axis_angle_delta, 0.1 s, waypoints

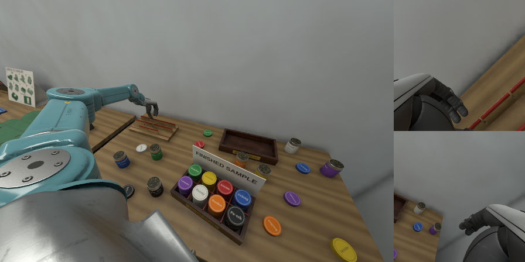R 452 -138 455, 0 0 -100, 100 0 0, 96, tips 15 -12 123, 21 106 124, 4 106 125. L 451 725 79, 0 0 -100, -93 -36 0, 20, tips 15 -29 124, 21 -64 125, 4 -64 125. Base. Head 43 40. Camera 131 58 530, 56 52 -64, 68 -73 0

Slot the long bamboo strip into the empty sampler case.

right position: -0.1 0.0 0.0
left position: 0.3 0.0 -1.0; rotation: 0.20 -0.10 -0.97 0.7; gripper: 1.9; thumb: 0.0 -0.1 -0.1; index: 0.0 0.0 0.0; middle: 0.0 0.0 0.0
base: 0.0 0.0 0.0
